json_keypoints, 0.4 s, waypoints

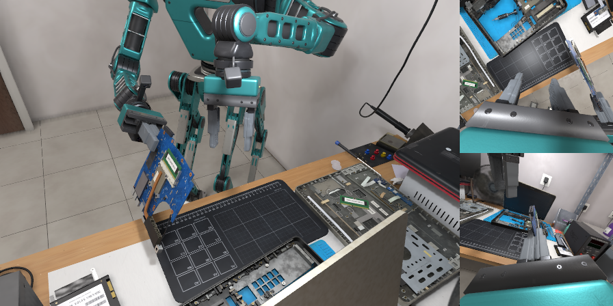R 620 91 909, 67 74 0, 64 -59 49, 4. L 623 258 961, 29 10 -95, 12 -99 -7, 55. Camera 1094 399 1319, -75 -23 -62, -31 95 4
{"right": {"points": [539.4, 2.5, 909.4, 612.5, 98.2, 903.2, 628.2, 84.0, 915.1]}, "left": {"points": [588.2, 246.2, 1075.3, 627.2, 221.1, 958.4, 618.2, 295.3, 963.5]}}

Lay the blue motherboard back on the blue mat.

{"right": {"points": [538.0, 3.6, 909.1, 612.3, 98.2, 914.3, 626.4, 85.4, 907.3]}, "left": {"points": [579.3, 237.9, 1073.9, 628.4, 223.8, 959.1, 598.0, 291.8, 961.9]}}
